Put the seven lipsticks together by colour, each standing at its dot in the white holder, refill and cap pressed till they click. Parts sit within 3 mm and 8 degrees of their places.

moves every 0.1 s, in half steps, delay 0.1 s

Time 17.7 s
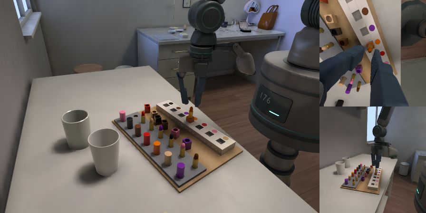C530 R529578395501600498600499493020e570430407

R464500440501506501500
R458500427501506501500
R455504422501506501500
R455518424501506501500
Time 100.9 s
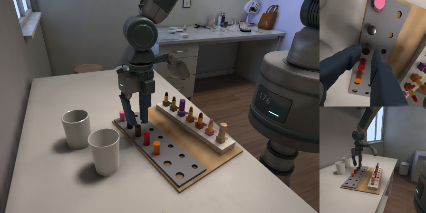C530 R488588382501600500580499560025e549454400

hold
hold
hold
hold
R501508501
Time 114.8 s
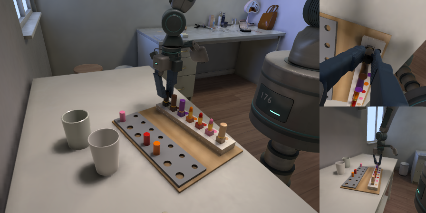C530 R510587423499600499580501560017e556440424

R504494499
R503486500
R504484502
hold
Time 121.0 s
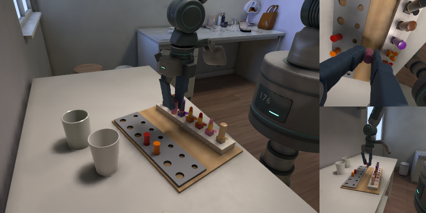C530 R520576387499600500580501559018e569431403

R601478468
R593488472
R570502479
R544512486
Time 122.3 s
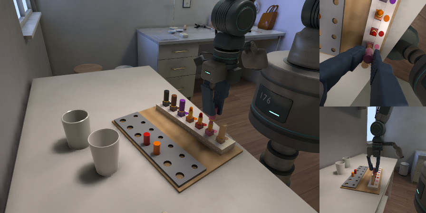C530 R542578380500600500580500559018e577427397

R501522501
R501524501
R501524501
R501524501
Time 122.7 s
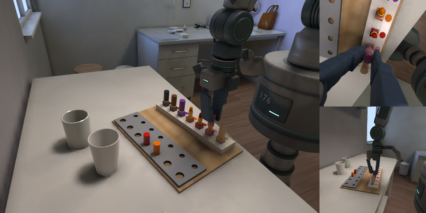C530 R542584380500600500580500559018e573431396

R501522501
R503522500
R503522500
R503530500
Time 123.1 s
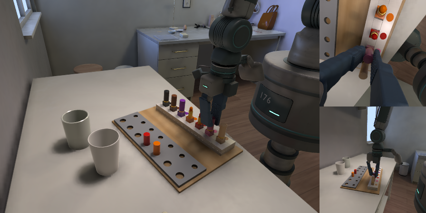C530 R542587380499600499580501559017e571433394

R501536501
R501538501
R503540500
R503536500
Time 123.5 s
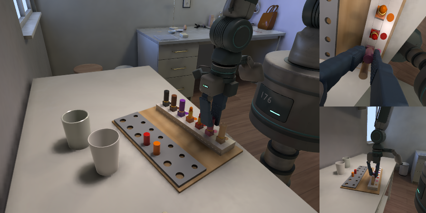C530 R542587380499600499580502559017e570433394

R503514500
R503494500
R503488500
R503486500
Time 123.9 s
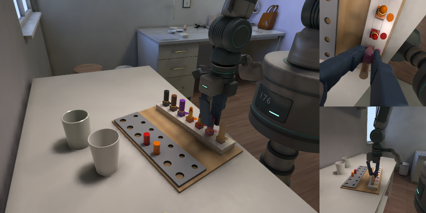C530 R542586380501600500580499559017e571432395

R504488502
hold
hold
hold
R500504500
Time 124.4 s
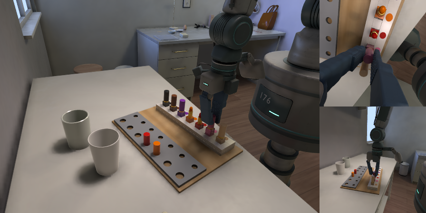C530 R542585380500600500580500559017e572431395

R500508500
R500508500
R501504501500500500510
R501500501500500500507
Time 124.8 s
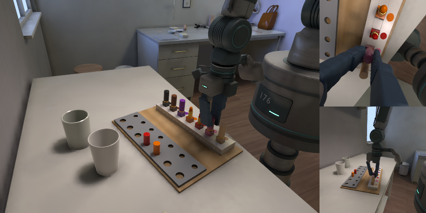C530 R542586380500600500580500559017e571433394

hold
hold
hold
hold
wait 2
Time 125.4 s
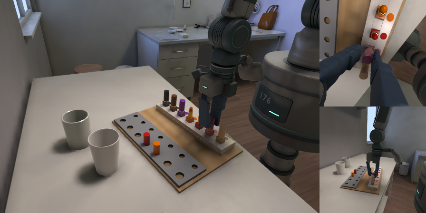C530 R542587380501600500580500559024e571433394

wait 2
R503478503
R504458504
R503452503
R497462500
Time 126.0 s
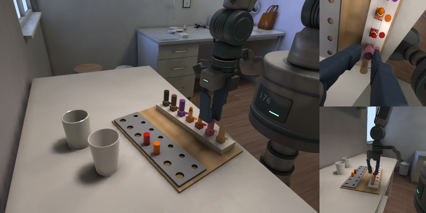C530 R542580381500600500580500559024e576428397

R479478489
R458492481
R433500472
R414500462
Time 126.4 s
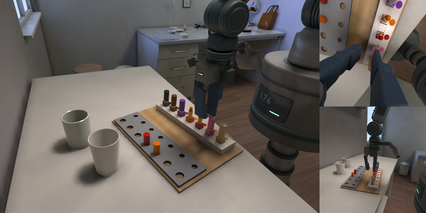C530 R533578377501600500580499559024e574430396

R404498457
R403500456
R406518459
R414540462
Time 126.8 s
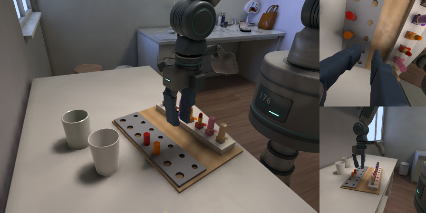C530 R512579367501600500580499560024e564439392

R436550472
R458546481
R482526492
R497508500
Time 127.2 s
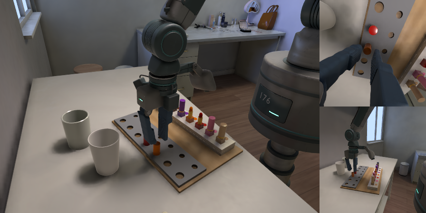C530 R502589362501600500580499559024e556450388

hold
hold
hold
hold
hold
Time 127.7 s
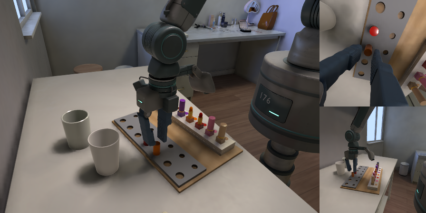C530 R502589362501600500580499559024e557450388

R501508501
R500518500
R500526500
R500526500
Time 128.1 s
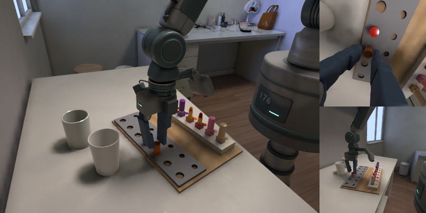C530 R502592362501600500580499559024e555453387

R501522501
R500514500
R500506500
hold
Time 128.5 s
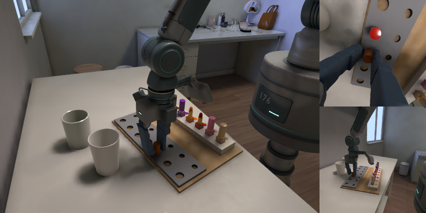C530 R502596362501600500580499559024e553455387

hold
R501496501499500501475
hold
hold
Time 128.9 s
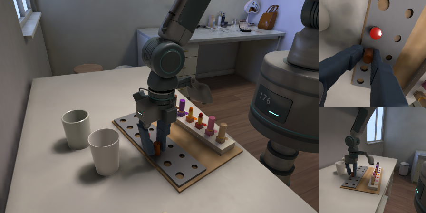C530 R502596362500600499580500559018e553455387

hold
hold
hold
R501484501
R503470503
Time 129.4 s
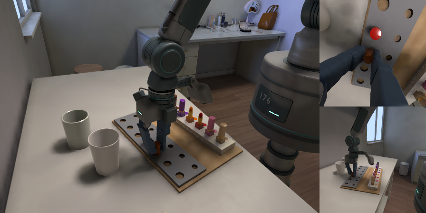C530 R502595362500600499580500559018e554454387

R509462510
R519460521
R532458541
R546460559
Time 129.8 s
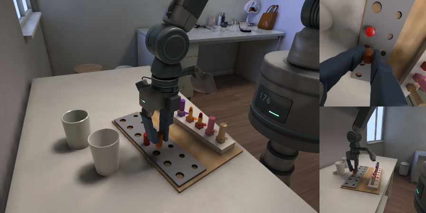C530 R505587367500600499580501559018e558447391

R556462570
R559462576501500499500
R560462578
R562462576
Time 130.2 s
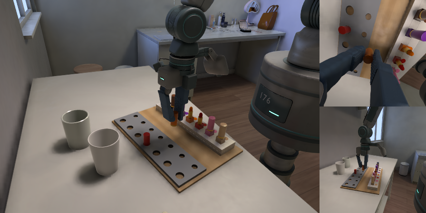C530 R517579382500600499580501560018e566435400

R559466573
R552474566
R538490547
R524504529
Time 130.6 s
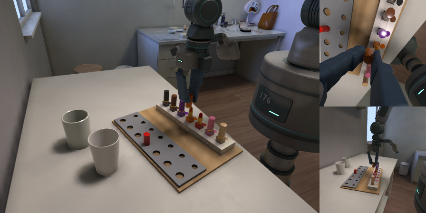C530 R528575396500600499580501560018e573427408

R512506513
hold
hold
hold
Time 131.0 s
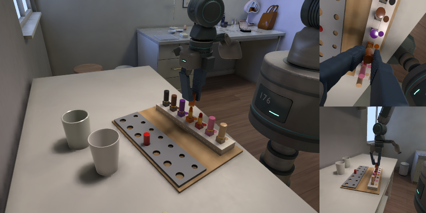C530 R529576398500600500580500560018e573427409

R500506500
R501516501
R503520500
R503520500
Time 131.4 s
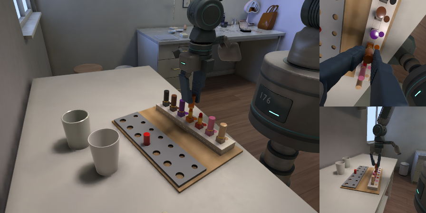C530 R529579398500600500580500559018e570429408

R503520500
R503524500
R500524500
R500524500
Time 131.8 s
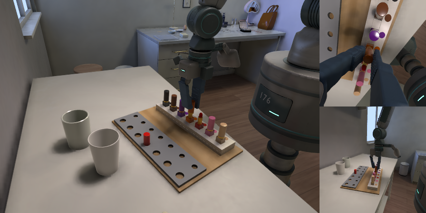C530 R529584398500600500580500559018e566432407

R503522500
R503522500
R503524500
R503530500
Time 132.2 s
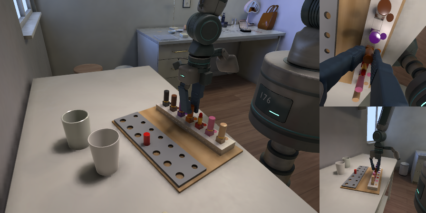C530 R529587398499600499580501559017e564434407

R503536500
R503540500
hold
R503534500
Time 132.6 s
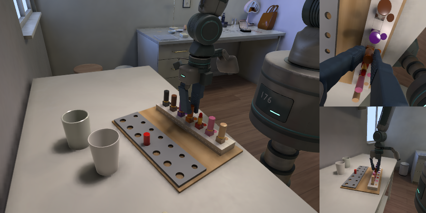C530 R529587398499600499580502559018e564435407

R503512500
R503492500
R503484500
R504484502
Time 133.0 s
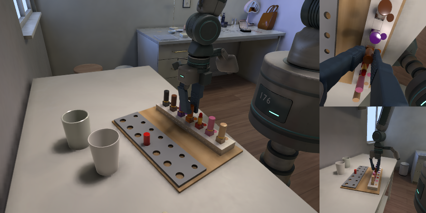C530 R529586398501600500580499560017e565434407

hold
hold
hold
R500504500
R500510500
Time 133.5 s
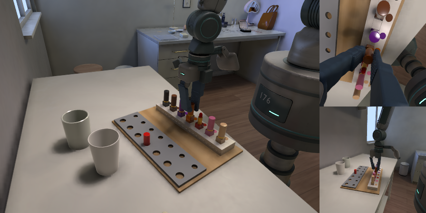C530 R529585398500600500580500559017e565433407

R500508500
R503504500500500500510
R503500500500500500507
hold
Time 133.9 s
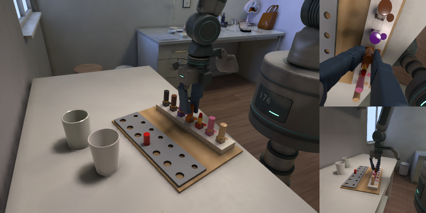C530 R529587398501600500580500559025e564435407

hold
hold
hold
R504476502
R504456502
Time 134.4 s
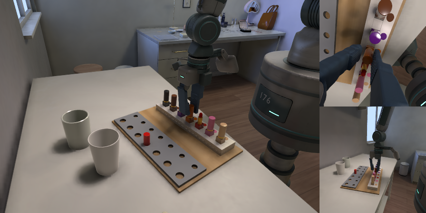C530 R529587398501600500580500559025e565433407

R503452503
R499462499
R482476486
R464490473
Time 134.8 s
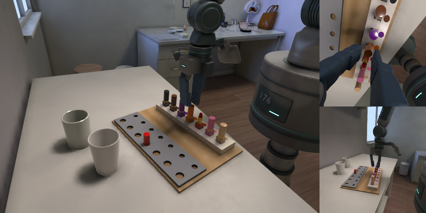C530 R529578397500600500580500559025e570429408

R441498456
R426502443
R418508437
R416518438
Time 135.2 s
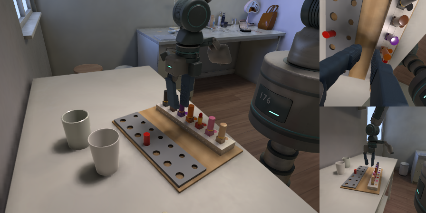C530 R515578387501600500580499559025e564436402

R419534438
R425546444
R445540458
R466526474
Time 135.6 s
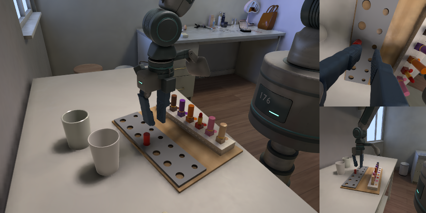C530 R498586375502600500580499560025e554449395

R485510489
R497502497
hold
hold
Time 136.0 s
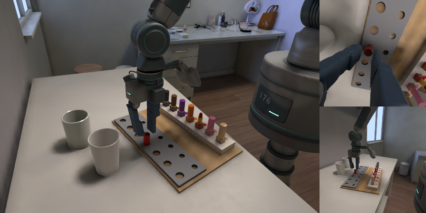C530 R495589372501600500580499559025e553452394

R501508501
R501518501
R501526501
R500526500
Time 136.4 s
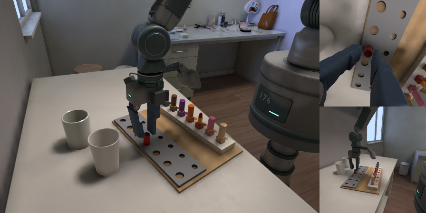C530 R495591372501600500580500559025e551454394

R500522500
R500516500
hold
hold
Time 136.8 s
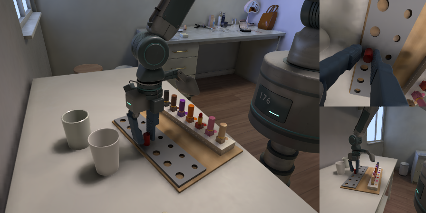C530 R495596372501600500580500559025e550457393

hold
R503498500500500500475
hold
hold
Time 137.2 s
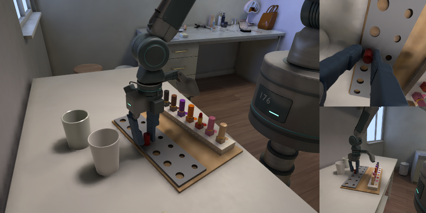C530 R495596372501600500580500559024e550457393

hold
hold
hold
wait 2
R501484501
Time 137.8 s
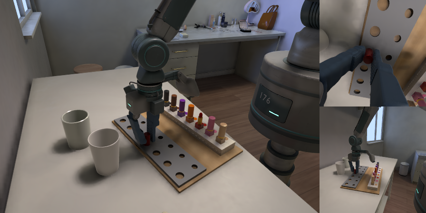C530 R495596372501600500580500559017e550457393

R504470502
R513460505
R525458510
R547458519
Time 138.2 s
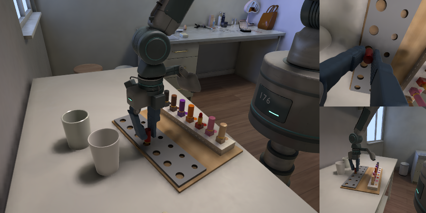C530 R496590373500600500580500559017e553451394

R567460528
R582462533
R589462535
R590462537
